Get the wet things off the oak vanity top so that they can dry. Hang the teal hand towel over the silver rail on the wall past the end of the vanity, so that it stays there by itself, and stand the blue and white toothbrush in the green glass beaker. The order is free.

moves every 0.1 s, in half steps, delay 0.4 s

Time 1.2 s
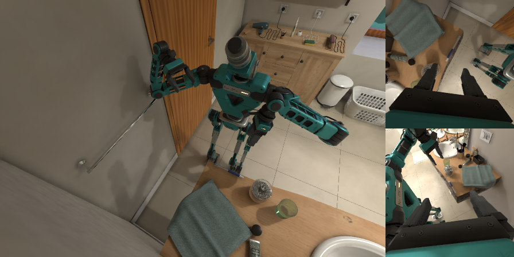C554 R485641418554558439427496432094e436680458 L556678360477596484519521596058e636655352

L459588494496510467494e404500496
L462590493495510466500e403502502
L466590491495510466500
L472592492496510467500e406520513
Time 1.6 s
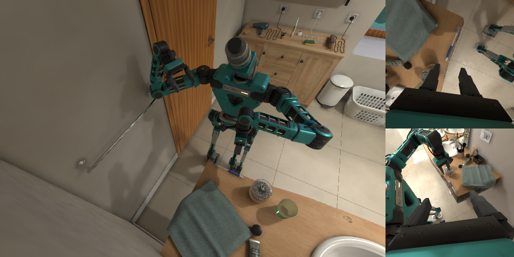C554 R485641418554558439427496432094e436680458 L545697358501599483533515593046e617653347

L477592491496510467500e409518520
L484576492496508472500
L490556494498506480500
L496534495500502488500
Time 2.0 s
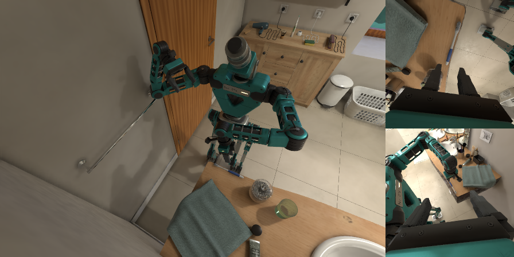C554 R485641418554558439427496432094e436680458 L537717357526594479543508590040e595655347

hold
hold
hold
L500500500
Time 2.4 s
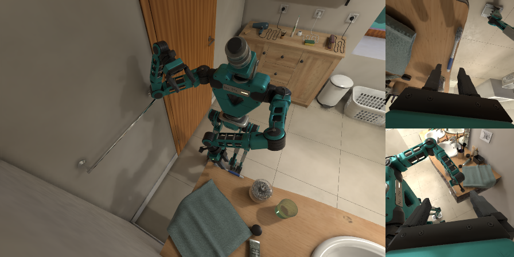C554 R485641418554558439427496432094e436680458 L534733355543587476549500587040e579661351

L501504498
L508516495
L516530493
L521540489
L521542489
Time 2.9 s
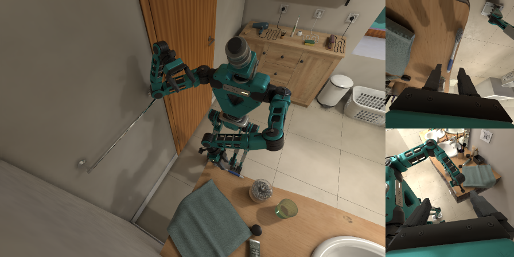C554 R485641418554558439427496432094e436680458 L534734355544587476548500588040e577662352

L516538493
L509530496
L505526499
L504520498
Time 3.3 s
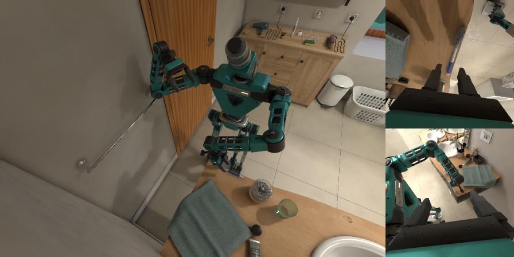C554 R485641418554558439427496431094e436680458 L537740353544587476548500588040e579665351

L501512498
hold
hold
L500506500500500500490
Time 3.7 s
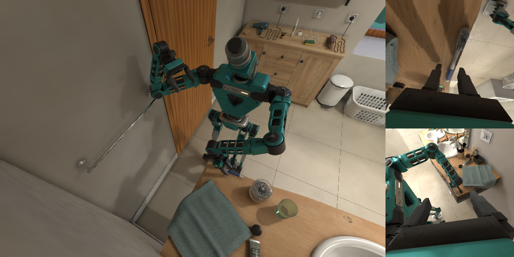C554 R485641418554558439427496431094e436680458 L539747352544587476548500588040e581669350

L500502500
L500498500503500499460
hold
L499498497500500500500
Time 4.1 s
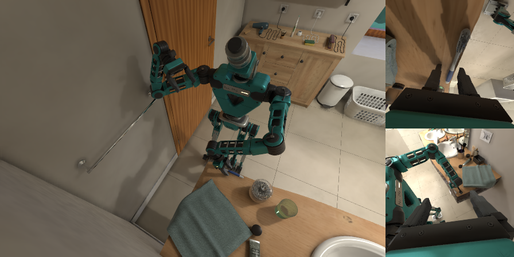C554 R485641418554558439427495431094e436680458 L540748352544587476548500588040e580669350

hold
hold
hold
hold
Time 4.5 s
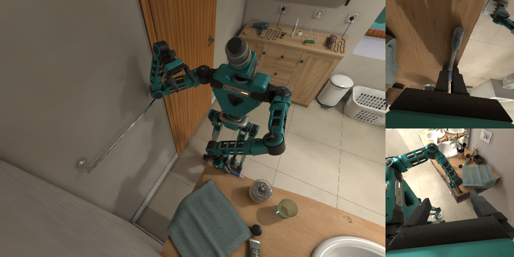C554 R485641418554558439427496431094e436680458 L540747352544587476548500588011e581669350

hold
L500478500
L500454500
L500428500
L500408500
L500398500e510424506
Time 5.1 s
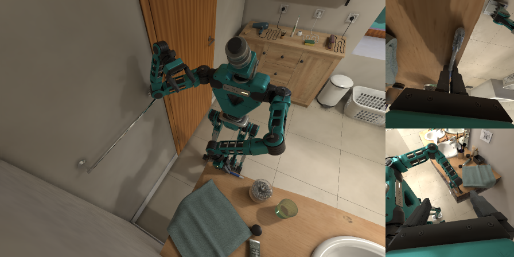C554 R485641418554558439427496431094e436680458 L540747352544587476548500588010e581669350

L503398499e507404516
L505398496498496503500e517410518
L512404488498490508500e535432512
L522420478496484514500
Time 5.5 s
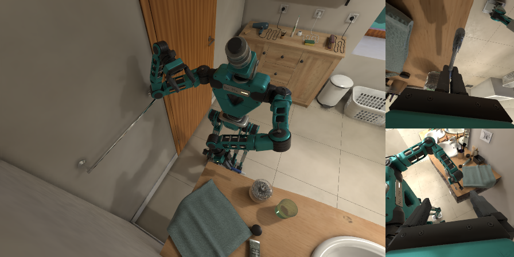C554 R485641418554558439427496431094e436680458 L540729352543587476548500588010e583660350

L532438470493478519500
L535462465494476522500
L535482465494474522500
L535492465491474523500
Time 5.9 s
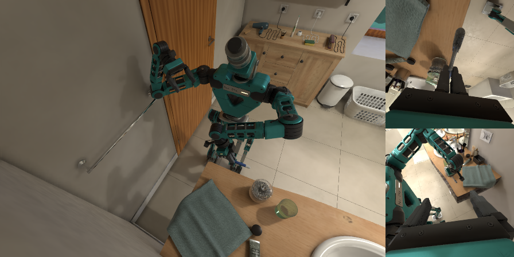C554 R485641418554558439427496431094e436680458 L542707350541588476544504590010e588641353

L534494462491474523500
L534496462491474523500
L536496463491476523500
L536494463493476524500
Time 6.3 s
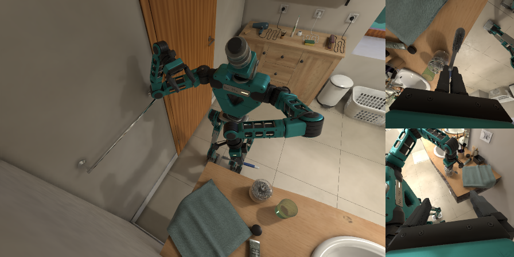C554 R485641418554558439427496431094e436680458 L549700343529593478524515596010e604637352

L533494464493476524500
L533494464492474521500
L534494462492474521500
L534494462491476523500
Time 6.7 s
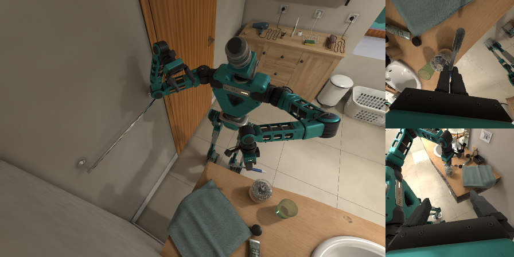C554 R485641418554558439427496431094e436680458 L557699334516596476502524597010e619639352

L536494463493476524500
L536494463493474524500
L535492461491474523500
L535492461491476523500
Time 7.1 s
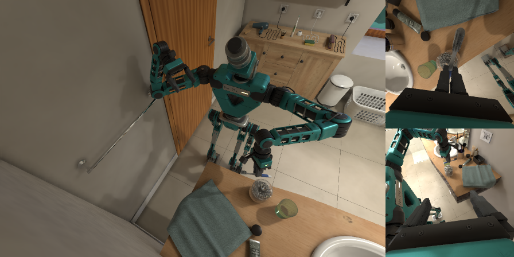C554 R485641418554558439427496431094e436680458 L565697326504596473478527594010e633643354

L535492461491476523500
L536494463491474523500
L536494463493474524500
L537492462493476524500
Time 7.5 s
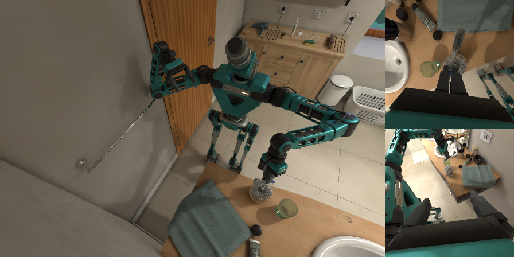C554 R485641418554558439427496431094e436680458 L572696319494594468458527587010e645648358

L537492462491474523500
L535492461491474523500
L535492461493476524500
L537492462494476522500
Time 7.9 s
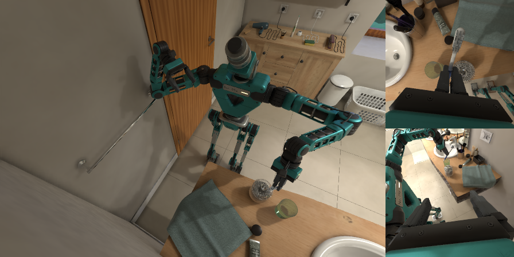C554 R485641418554558439427496431094e436680458 L581694309483590459435521573010e655653363

L537492462492474521500
L537496462491474523500
L535504465492476521500
L523520477494486513500
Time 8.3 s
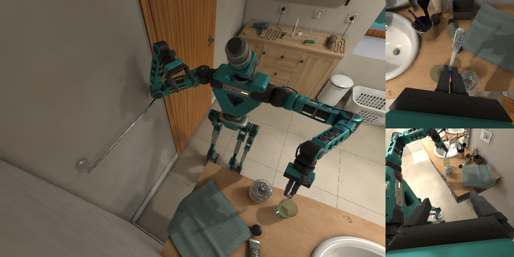C554 R485641418554558439427496431094e436680458 L589692300476583450419512558010e661658368

L509532489497494505500
L501524498
L500508500
hold
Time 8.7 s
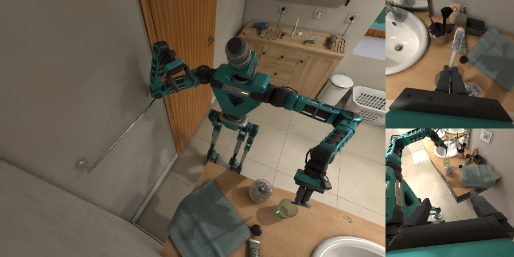C554 R485641418554558439427496431094e436680458 L597692292474576441409501541010e666662373

hold
L501520503
L500542504
L502560504
L504572505
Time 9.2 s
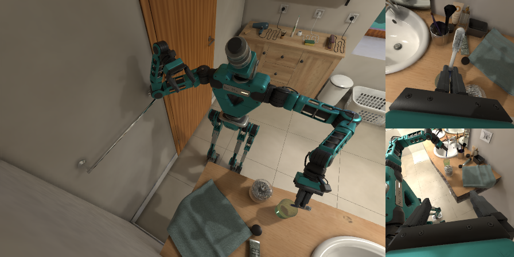C554 R485641418554558439427496431094e436680458 L598696291474575440408500540010e667663374

L503576507
L501572505
L501560503
L501546503
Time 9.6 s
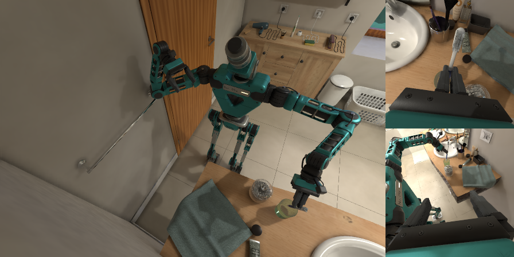C554 R485641418554558439427496431094e436680458 L598705292474576440408500540010e667665374

L502536501
L502528501
L501520503
L504520505
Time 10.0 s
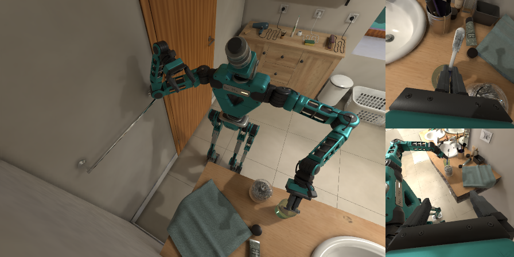C554 R485641418554558439427496431094e436680458 L598720293474575440408500540010e667667374

hold
hold
L506520506507500497520
hold
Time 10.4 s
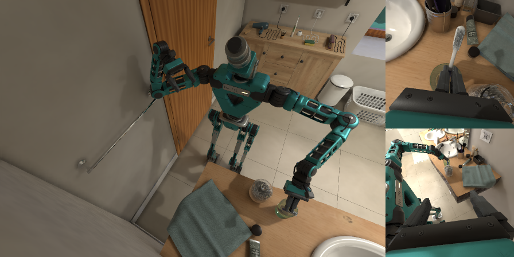C554 R485641418554558439427496432094e436680458 L598724293473574438409500541010e667667374

hold
hold
hold
hold
L502496501
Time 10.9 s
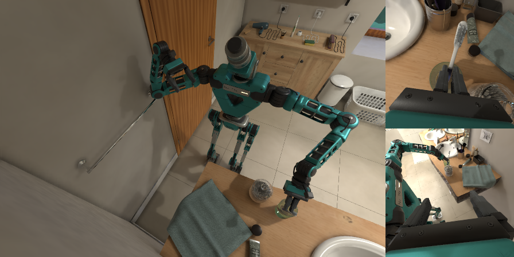C554 R485641418554558439427496431094e436680458 L599726294473575440409500541018e667668374

L506484513
L513468529500500500504
L522450546
L528436559500500500507
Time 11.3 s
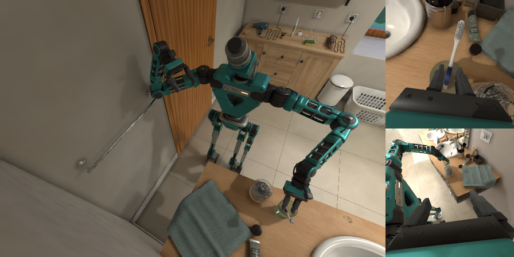C554 R485641418554558439427496431094e436680458 L599726293473576440409500541029e667668374

L531430565e535522566
L531428565e531530565
L528428566502500501500e525534559
L527432563502500501504e517528550
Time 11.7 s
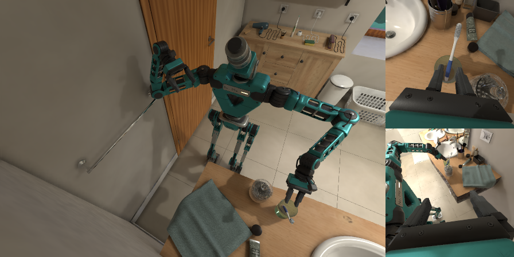C554 R485641418554558439427496431094e436680458 L601719299473575440409500541031e671668380

L524448549
L515466533
L507482516
hold
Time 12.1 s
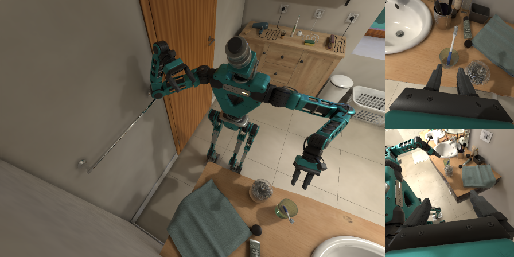C554 R485641418554558439427496431094e436680458 L609701316473575440408500540040e678674394

L500500500
hold
R502502497500500500497
R509510482503502502500e497498510
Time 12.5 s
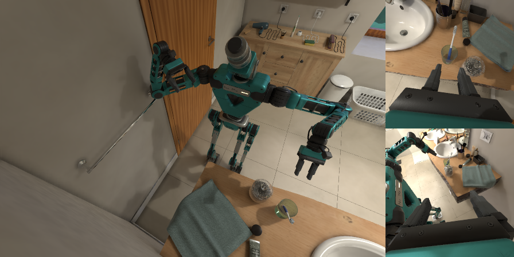C554 R485641418554558439427496431094e436680458 L612695322474575440408500540040e680677400

R519520465506504501494e496492514
R530530443510506503500e494484513
R535538426512508503497e501484487
R536542417511510502500
R537544415510510503496
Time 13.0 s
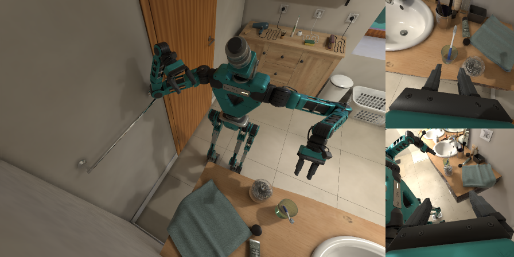C554 R486642416553559439427496432091e435680459 L612695322474576440408500540040e680677400

R537544415507512504500
R538544413504514505497
R536544412502516504500
R534544413501516503497
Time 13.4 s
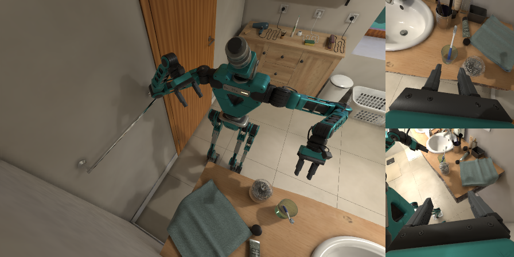C554 R494650401549565442423500436085e436677456 L612695322474576440408500540040e680677400

R532544412501516503500
R532544412499516502497
R533544410497516501500
R530546411495516501497
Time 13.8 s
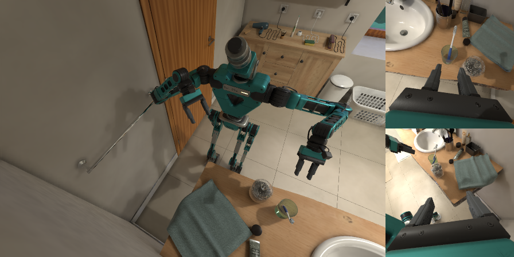C554 R503662379539570440416500445075e441678443 L612695322474575440408500540040e680677400

R530546411493518500500
R530544411493518500497
R530544411491518499500
R529546410491516499496
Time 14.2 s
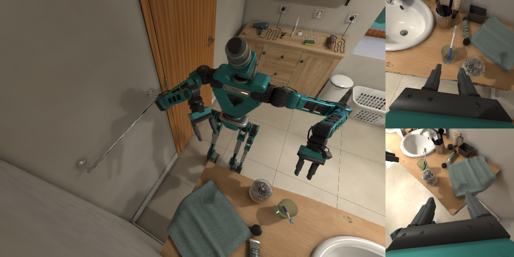C554 R509670362532570436411499454072e448680432 L612695322474575440408500540040e680677400

R529546410492516498500
R530546411490516497497
R529546413490514497500
R529546413490514497497
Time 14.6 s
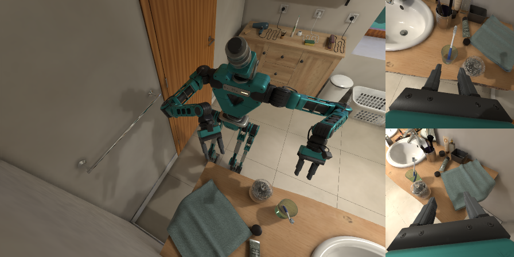C554 R517682340522566428406496467063e457684422 L612695322474576440408500540040e680677400

R530546411489514496500
R532548412490512494500
R530548415492512493500
R529546421493510496500e569488471
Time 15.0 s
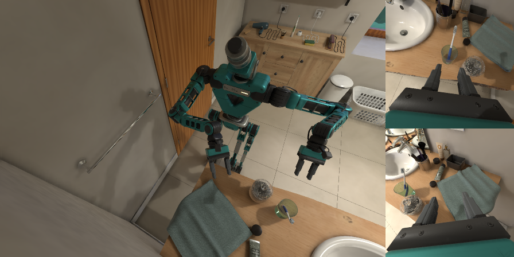C554 R523692320515561422403496478056e468688414 L612695322474576440408500540040e680677400

R524536437493508496500e554476476
R517524456e541478483
R509512477e522484490
R502504492498502499500
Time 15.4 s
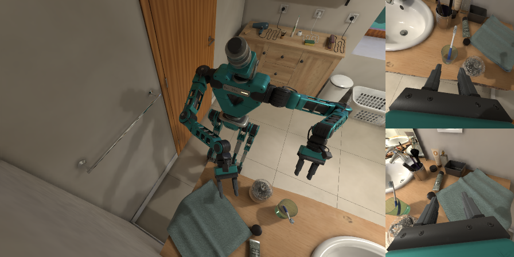C554 R529701303511556418401498486056e484690407 L612695322474576440408500540040e680677400

hold
hold
hold
R500508500e500508500 L500508500e500508500
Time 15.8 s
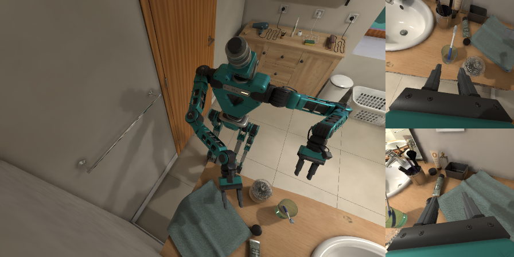C554 R533707293509553416401499490056e493685403 L612695322474576440408500540040e680677400

R500520500e500522500 L500522500e500522500
R500536500e500536500 L500536500e500536500
R500546500e500544500 L500546500e501542503
R500554500e502548501 L500554500e501542505
R500546500e500542500 L500544500e501540503
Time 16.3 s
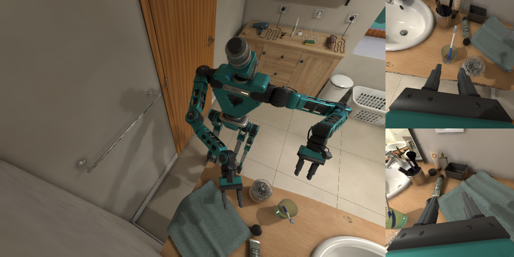C554 R533707293508553415400500490056e493686403 L612695322474575440408500540040e680678400

R500540500e500540500 L500540500e500540500
R500538500e500538500 L500540500e500540500
R500538500e500538500 L500536500e500538500
R500536500e500538500 L500536500e500538500
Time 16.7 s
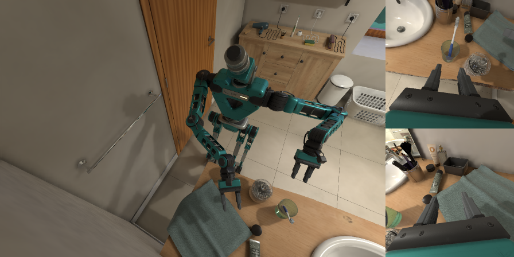C554 R533718293508553415400500490056e493695404 L612706322474575440408500540040e680687401

R502538501e500538500 L500538500e500538500
R502538501e500538500 L500538500e500538500
R500532500e498534499 L500532500e499538497
R500520500e498528499 L500520500e499534495
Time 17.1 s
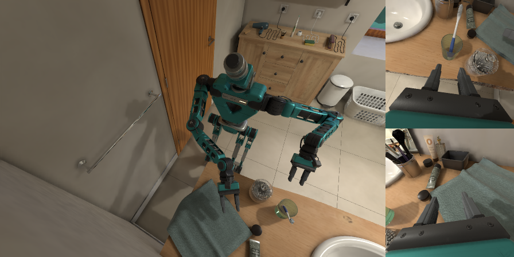C554 R533727293508553415400500490056e493704404 L612715322474575440408500540040e680695400

L500508500
R500500500
hold
hold
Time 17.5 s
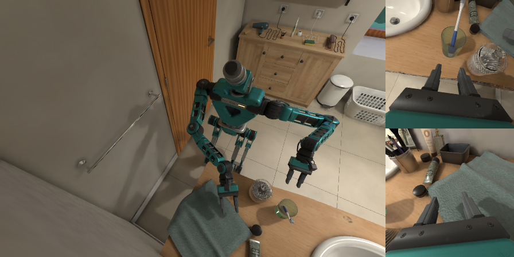C554 R533735293508553415400500490056e493712404 L612723322474576440408500540040e680704400

hold
R500514484e515490495
R501526471e531482491
R503528472
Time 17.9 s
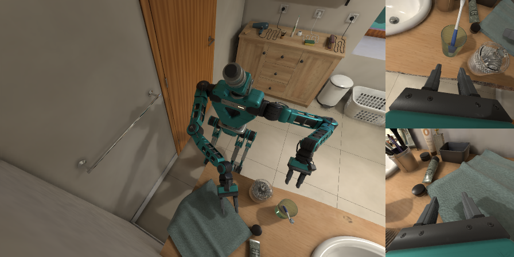C554 R533736293508553415400500490056e493714403 L612724322474575440408500540040e680706400

R502528480
R502528489
R500522493
R499512497
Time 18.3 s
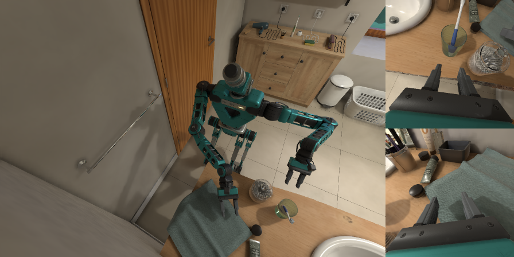C554 R533739290508553416400500490056e496712402 L612724322474576440408500540040e680706400

R500506500
hold
hold
R500504500503500499497
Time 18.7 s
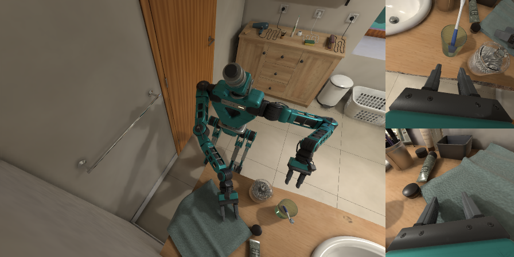C554 R533744287508553415400500490056e502713402 L612724322474575440408500540040e680706400

R500504500503500499490
R500502500500500500490
R500502500500500500490
hold
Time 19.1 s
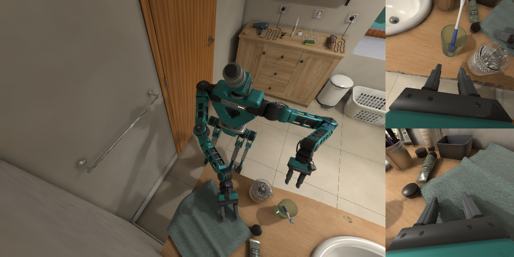C554 R534744287508552415400500490056e502713402 L612724322474575440408500540040e680706400

R500504500
hold
hold
R500504500502500501490
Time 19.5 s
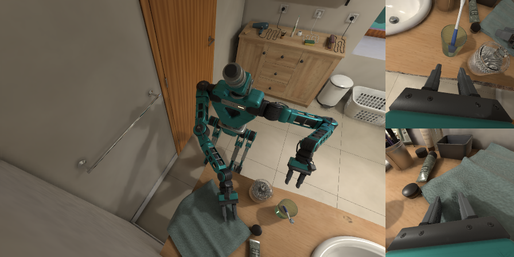C554 R534744287508553415400500490042e502713402 L612724322474575440408500540040e680706400

R500504500502500501490
R500502500501500498496
hold
R499504502500500500490
R499502502502500501490
R498502499502500501490
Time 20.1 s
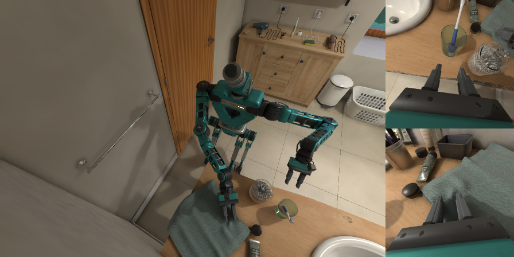C554 R534744286508553416401500490032e503712402 L612724322474575440408500540040e680706400

R498500499500500500490
R502500501500500500497
hold
hold
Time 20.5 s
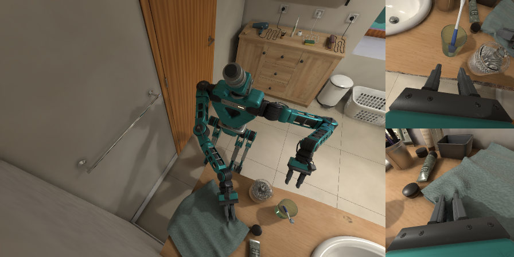C554 R534744287509553416401500490019e502712402 L612724322474575440408500540040e680706400

hold
hold
hold
hold
